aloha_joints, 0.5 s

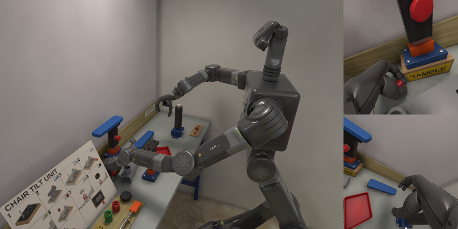R joints 82 49 -88 119 40 -90 91, 484 -209 1030, 10 -4 -99, 93 -35 11, 60, tips 15 9 125, 24 84 125, 6 84 126, -10 40 66, -21 39 60. L joints 49 8 -44 41 31 -36 33, 667 94 801, 9 -28 -95, -100 -5 -8, 11, tips 16 -31 124, 22 -49 123, 6 -66 125, -10 -40 61, -21 -40 55. Torso joints 371. Base. Camera 179 989 1604, 19 -88 -43, -97 -22 3
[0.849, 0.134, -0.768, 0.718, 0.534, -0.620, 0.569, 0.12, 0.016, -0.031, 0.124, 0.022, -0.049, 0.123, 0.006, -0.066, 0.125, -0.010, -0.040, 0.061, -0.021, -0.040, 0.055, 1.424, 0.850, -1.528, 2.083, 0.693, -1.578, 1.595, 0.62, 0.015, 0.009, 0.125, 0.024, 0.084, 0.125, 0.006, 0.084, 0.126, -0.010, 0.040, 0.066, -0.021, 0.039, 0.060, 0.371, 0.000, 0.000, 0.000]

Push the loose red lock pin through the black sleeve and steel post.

[0.837, 0.181, -0.761, 0.850, 0.533, -0.708, 0.585, 0.00, 0.016, -0.045, 0.119, 0.022, -0.046, 0.122, 0.006, -0.054, 0.121, -0.010, -0.040, 0.058, -0.021, -0.041, 0.052, 1.424, 0.850, -1.527, 2.084, 0.693, -1.579, 1.595, 0.63, 0.015, 0.010, 0.125, 0.024, 0.085, 0.125, 0.006, 0.084, 0.126, -0.010, 0.040, 0.065, -0.021, 0.039, 0.060, 0.371, 0.000, 0.000, 0.000]
